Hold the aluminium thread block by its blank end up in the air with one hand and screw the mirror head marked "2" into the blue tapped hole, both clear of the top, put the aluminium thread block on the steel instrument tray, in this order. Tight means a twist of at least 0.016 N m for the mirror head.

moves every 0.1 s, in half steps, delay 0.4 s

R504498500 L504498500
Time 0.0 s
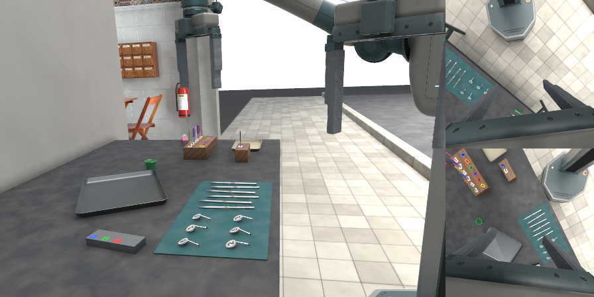C515 R484514471500600500566500425128e532433541 L552527359500600500566500425128e627465319

hold
R503498503
R501496508500498500500 L502498499
R500496515
R498496522499496503500e504504511
R498498529499496503500e507506517
R496498534499494503500e510506520
R496500540498492501500e509510524
R496502545498490501500e511514528
R497504548498490501500e512516532
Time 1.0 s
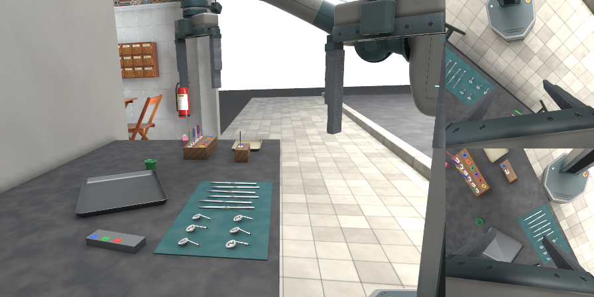C515 R484514473500600500567500425128e532434543 L552526359500600500566500425128e627465319

R500508554498488501500e514520535
R500510556498486501500e515524537
R501514558498484501500e513530540
R502518559497482499500e514534542
R504524559497482499500e514538542
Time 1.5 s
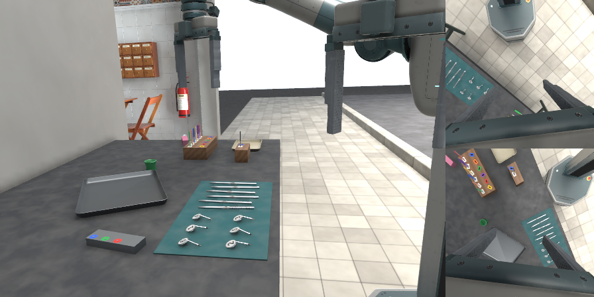C515 R482514481499600498571499429128e535436550 L552527359500600500566500425128e627465319

R507528555496478500500e514542542
R508534553496476500500e513546540
R512538547495474498500e511552539
R512544541495472498500e507556534
R513548534494468496500e503562531
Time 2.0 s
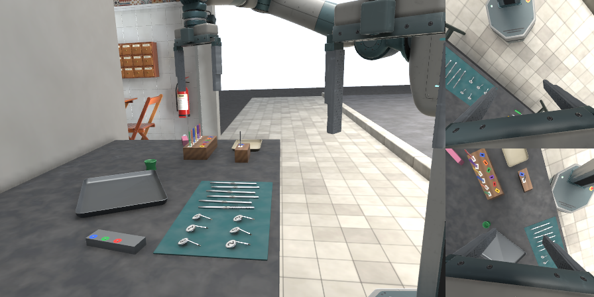C515 R482518493500600495578497438128e539443559 L552526359500600500566500425128e627465319

R517552526492466497500e502564527
R517556517492462497500e499572524
R518558508491460499500e495576519
R518558497491458499500e490578513
R518558486491454499500e485580506
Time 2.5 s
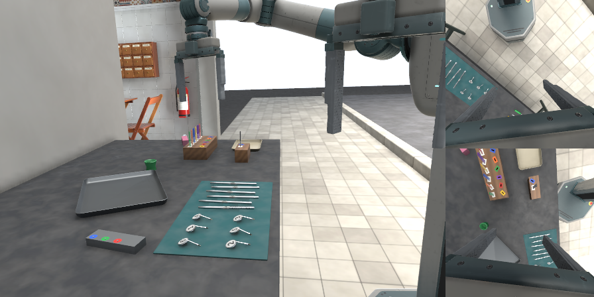C515 R483526502503600491589494454128e542454568 L552526359500600500566500425128e627465319

R518558476491452499500e480584499
R518558465491450499500e476584492
R517554457492448501500e470582484
R517550450490446502500e465576477
R514544443491444504500e465572471
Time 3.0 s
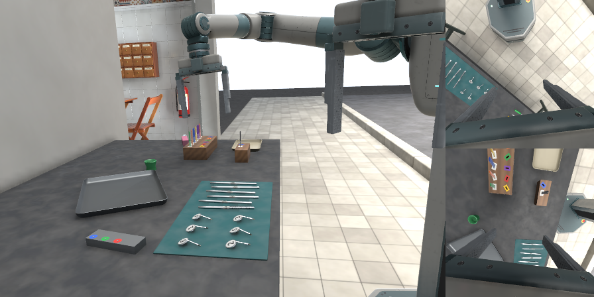C515 R486539504508599486598490482128e542468573 L552526359500600500566500425128e627465319

R515540438491444504500e463566465
R512534433491442506500e459562460
R514530430494442507500e458550454 Le496504501
R510522427495442508500e457542450
R510514427495442510500e455530445
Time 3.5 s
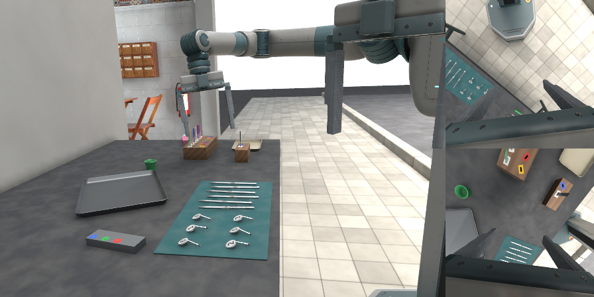C515 R489550495513598483598490520128e537483570 L552527359500600500566500425128e627465319

R508510426495442510500e457526444
R507504429495442510500e458522443
R505500431498444511500e457512439
R505496436498446511500e459504439
R504492438501448513500e462500442
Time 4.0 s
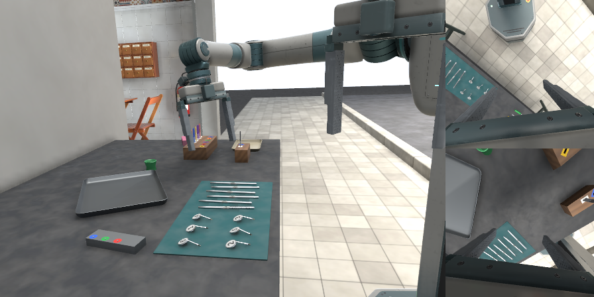C515 R491556481516598485582496558128e529493561 L552527359500600500566500425128e627465319

R501488442501450513500e465496443
R500486446503452512500e468494446
R500484451503456512500e471490449
R500482455503460512500e472482451
R499482460503462512500e475482454
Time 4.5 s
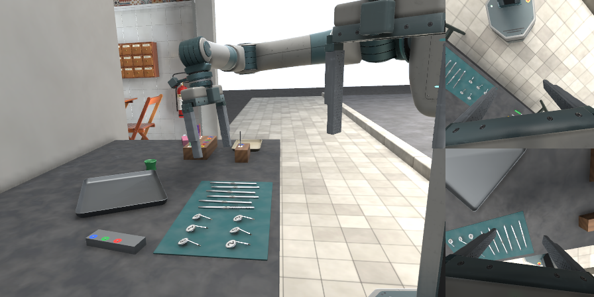C515 R491557467514598489552502585128e521495550 L552526359500600500566500425128e627465319

R497482465504466511500e479484457
R498480468504468509500e481480462
R498482473504472509500e483484462
R499484477504476509500e486486469
R498482479503480507500e488484475
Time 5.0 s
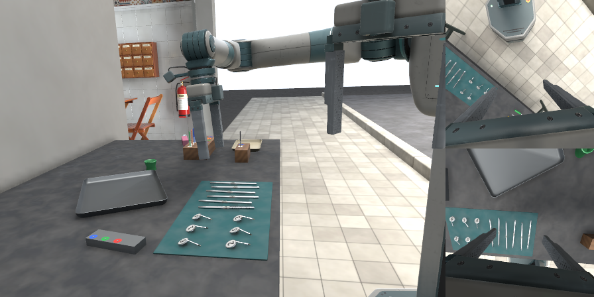C515 R491555457508600495523503597128e515492540 L552527359500600500566500425128e627466319

R500486485504484505500
R500488489502488506500
R499490492501492504500
R500494496501494502500
hold
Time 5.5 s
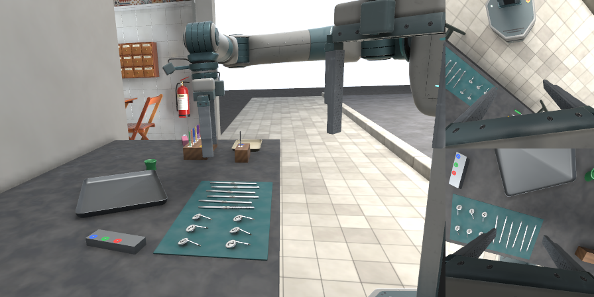C515 R490551451502600498503501600128e512488534 L552526359500600500566500425128e627465319

hold
hold
hold
hold
R506496500
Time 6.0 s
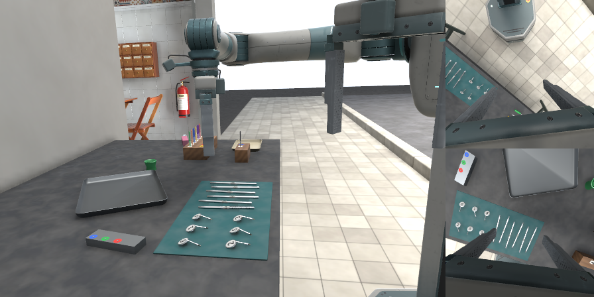C515 R489550450500600500496500600128e512487532 L552526359500600500566500425128e627465319

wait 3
R504496499
R506498489
R509502479
R513506461501500502500
R517510444
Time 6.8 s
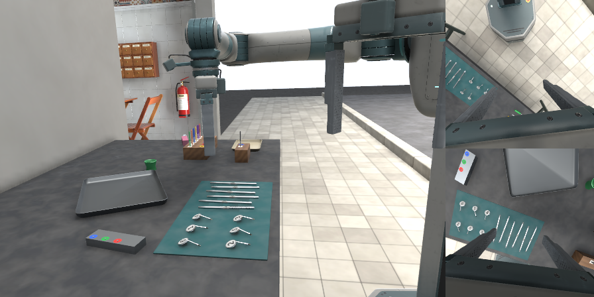C515 R490550450501600500496500600128e512487532 L552526359500600500566500425128e627466319

R523516422
R528520406500500500460e475506415
R531522391500500500460
R533524382500500500460
R536524377
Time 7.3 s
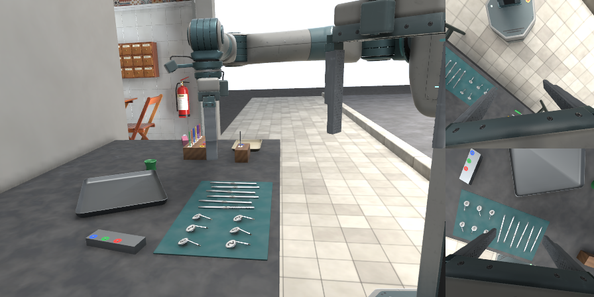C515 R491551443500600500496500600128e510488527 L552526359500600500566500425128e627466319

R537526374
R537526374499500503460
R537526376499500503472
R535526381
R532524389e509512387
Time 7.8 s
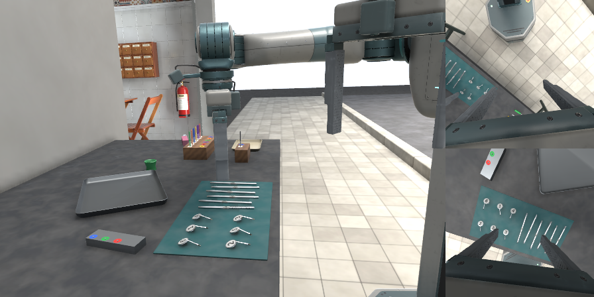C515 R497557420501600501496499600101e505490507 L552526359500600500566500425128e627466319

R529520403
R524514420
R520510441
R512506459
R508502476
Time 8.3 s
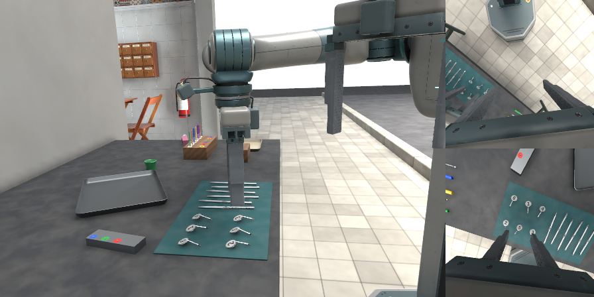C515 R504562396500600501496499600060e505493482 L552526359500600500566500425128e627466319

R506500487
hold
hold
hold
R502506499500500500460
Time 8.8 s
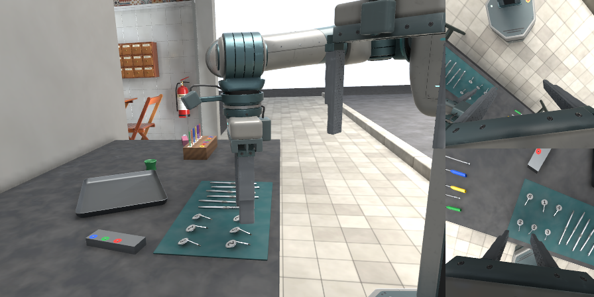C515 R507564385500600501496499600060e507494470 L552527359500600500566500425128e627465319

R502518499500498500460
R502534499500498500473
R502546499500496500500
R502554499
R502554499497496499500
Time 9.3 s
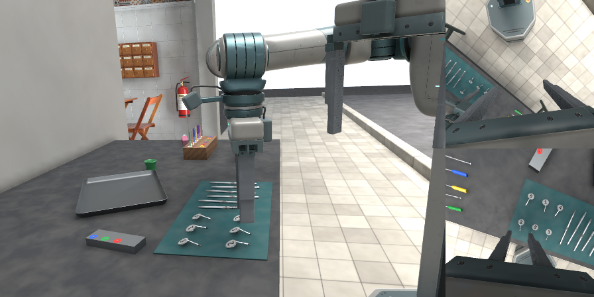C515 R507565385500600500496500600030e507495470 L552526359500600500566500425128e627465319

R502546499
R502534499
R503522501500500500500
R503514501
R503510501
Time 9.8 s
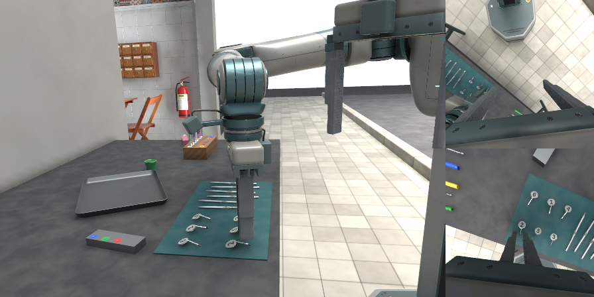C515 R507575384500600500494500600018e508500469 L552527359500600500566500425128e627465319

R503508501
hold
hold
hold
hold
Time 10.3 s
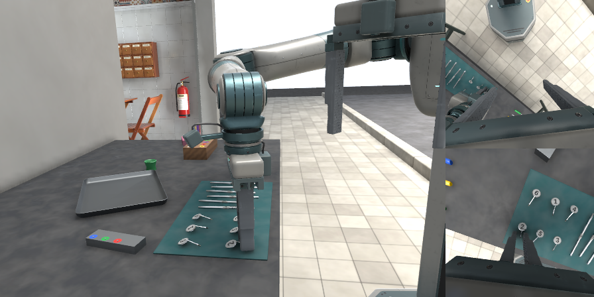C515 R507580384501600500494500600018e508503469 L552526359500600500566500425128e627465319

R501498502501502502500
R500498504501504502482
hold
R501500504
hold
R503498501 L502498499500500500460
R503490501 L496496495500500500460
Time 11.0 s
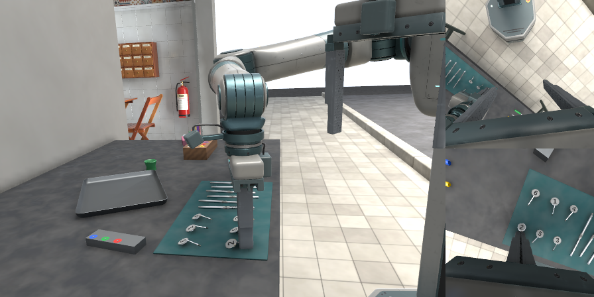C515 R507580385500600500495500600002e508503469 L552526359500600500566500425128e627465319

R503478501 L487496488500500500460
R502458499e497476499 L472494479500500500460
R503442497499498503500e496464495 L457492467500500500471
R507434484495494510500e497462493 L441488454
R511434472491490521500 L429486444
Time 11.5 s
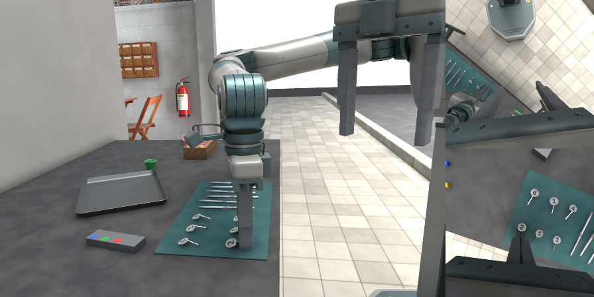C515 R507580385500600500496500600002e508503470 L552526358500600500566500425073e627465319

R516440453487484533500 L420484437499500503500
R520446441483480543500 L419486435
R522450431481476550500 L425486441
R525450428480474553500 L437488449
R527450427478474554500 L454490464
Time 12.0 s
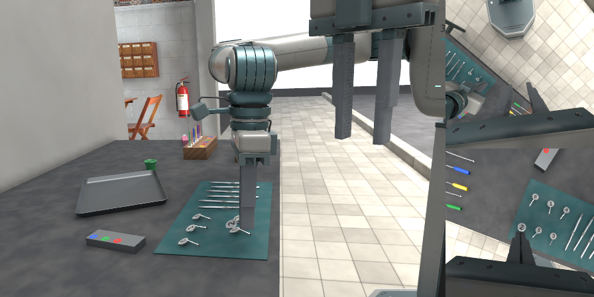C515 R507568382493600497492503600002e508497470 L541525350501600501566500425038e622465323

R527448427478474554500 L472492477
R529448426478474554500 L484494487
R528446424478474554500 L492496490
R530444424478474554500
R531444426478474554500
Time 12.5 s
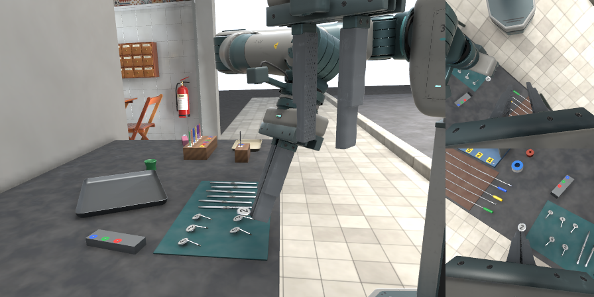C515 R512559368461590480473510596002e509491462 L527522340501600501566500425038e612466332

R532444427478474554500
R534444427478474554500
R533444429479474551500
R532446434480476548500e525494449 Le494502507
R527456449485482538500e520494462
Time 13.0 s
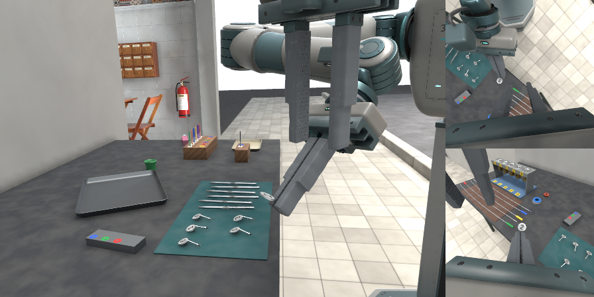C515 R517548353437565458452510587002e513489451 L525522338500600500566500425038e610465335

R521470466489486528500e515496473
R514482480493492516500
R507490491495496508500
hold
R502496499499500503500
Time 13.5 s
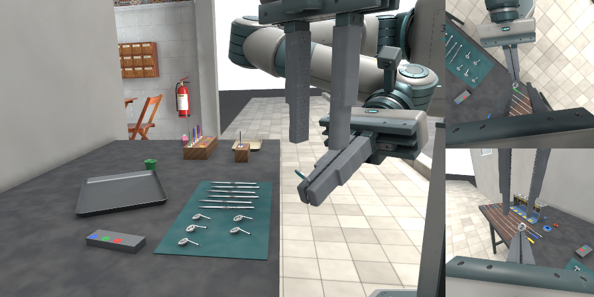C515 R523538339428536440436502577002e518488441 L525522338500600500566500425038e610465335

hold
hold
hold
hold
L505496502
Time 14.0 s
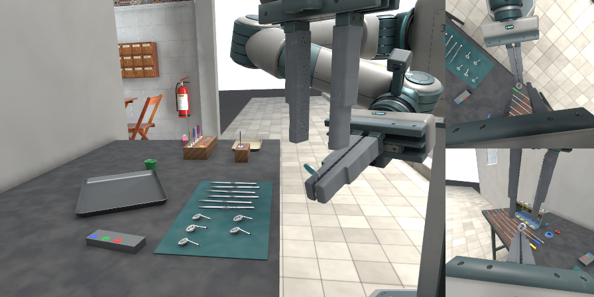C515 R524536337428530437434500576002e519488439 L525522338500600500566500425038e610465335

R501498504 L506496504
hold
hold
R501498502
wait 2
L503500501500506500500
L503504501500512500500
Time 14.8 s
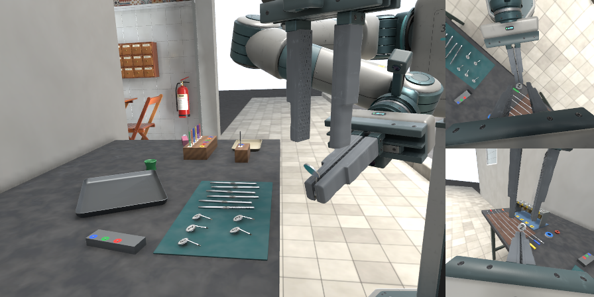C515 R524536338428530437434500576002e519488439 L525522338500600500566500425038e610465335

L501512502500524500500
L501518502500532500500
L501524502500536500500
L501526502500536500500
L503526501500528500500
L503526501500518500500
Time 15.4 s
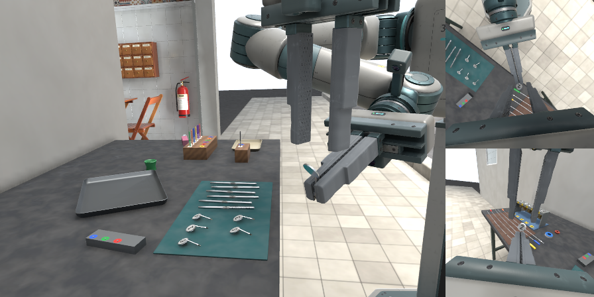C515 R524536338428530437434500576002e519488439 L525523338500600500559500420038e610465334

L503522501
L503516501
L503510501
L503506501
hold
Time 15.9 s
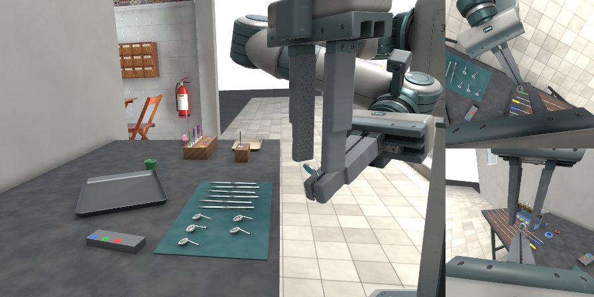C515 R524536338428530437434500576002e519488439 L525529338500600500542500409038e610469334

hold
L503498501498502501462
hold
L503498501
L503498501500500500500
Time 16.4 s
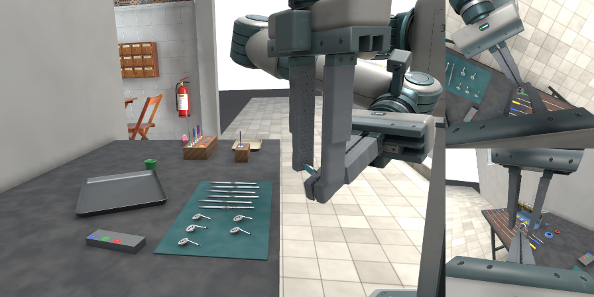C515 R524536338428530437434500576002e519488439 L525531338500600500541500409038e610470334

hold
hold
hold
R503498501500500500512
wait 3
R506498504
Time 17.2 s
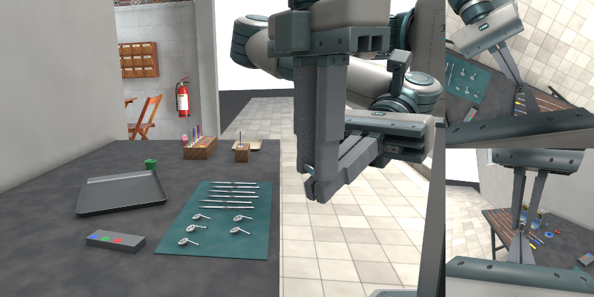C515 R524536338428530437434500575002e519488439 L525531338500600500541500409020e610470334

R513500510
R521504520
R528510532500502500500
R517516543500508500500
R493524552499516498500
R454528559501526497540
